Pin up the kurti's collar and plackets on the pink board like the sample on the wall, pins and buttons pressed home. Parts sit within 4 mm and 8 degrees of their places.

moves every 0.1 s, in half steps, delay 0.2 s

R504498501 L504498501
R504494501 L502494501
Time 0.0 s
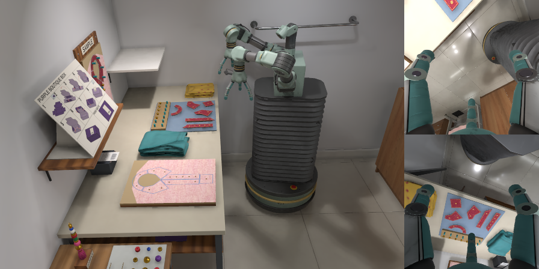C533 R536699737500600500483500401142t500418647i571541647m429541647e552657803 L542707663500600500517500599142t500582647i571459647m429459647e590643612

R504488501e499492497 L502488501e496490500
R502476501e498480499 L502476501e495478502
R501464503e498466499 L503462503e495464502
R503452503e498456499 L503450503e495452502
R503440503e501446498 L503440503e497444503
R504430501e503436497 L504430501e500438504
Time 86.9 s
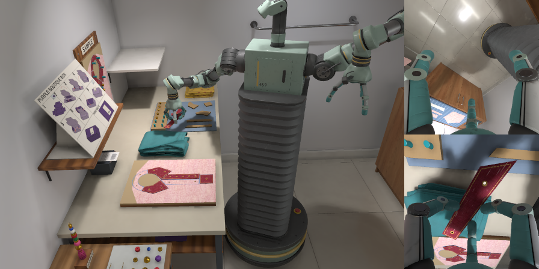C533 R449737645501600500592500461039t500468634i522513632m479513632e498696696 L635648519500600500406500533142t500582647i571459647m429459647e694585558

R508496327498408502500e378490400
R518496328498410500500e388498385
R526496329498410500500e401502370
R530496329498410500500e414508356
R534500329498410500500e431516345
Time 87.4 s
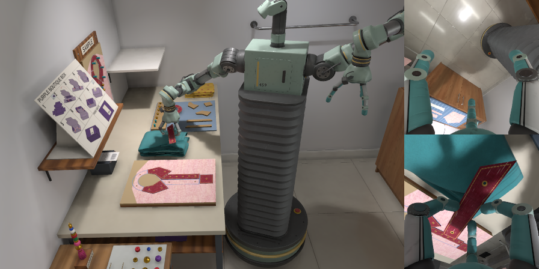C533 R449737607501600501596499529039t500468634i522513632m479513632e468695672 L635648519500600500406500533142t500582647i571459647m429459647e694585558

R534504327498408500500e445514338
R534516329498408500500e467524334
R533528331498408500500e491534334
R533546337496410500500e517548338
R534560345496412498500e544560346
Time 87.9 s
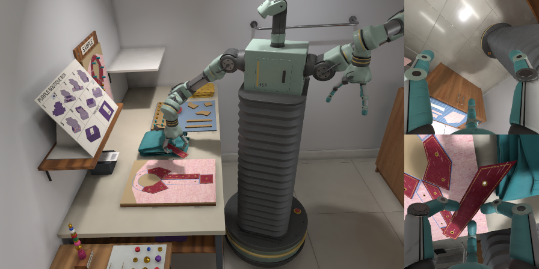C533 R455740574500600502561499580039t500468634i522513632m479513632e457697641 L635648519500600500406500533142t500582647i571459647m429459647e694585558

R531570365496418498500e567568364
R527574389498428500500e579570387
R520572426498446500500e576560422
R515566457498462500500e564548453
R509550481
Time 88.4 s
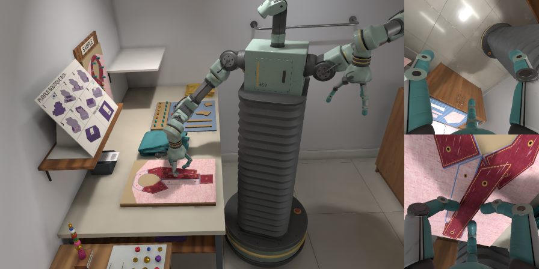C533 R459753548500600501512499599039t500468634i522513632m479513632e467709616 L635648519500600500406500533142t500582647i571459647m429459647e694585558

R505536494
R504520500
R502510500
hold
hold
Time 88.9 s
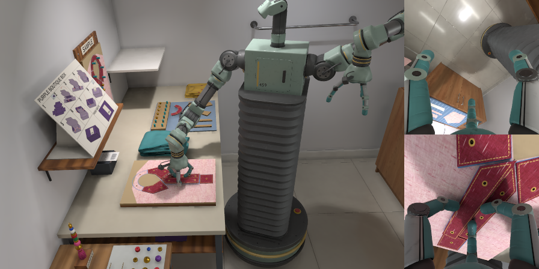C533 R460761546500600501503499600039t500468634i522513632m479513632e473713614 L635648519500600500406500533142t500582647i571459647m429459647e694585558

R500498502
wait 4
R502496504
hold
hold
hold
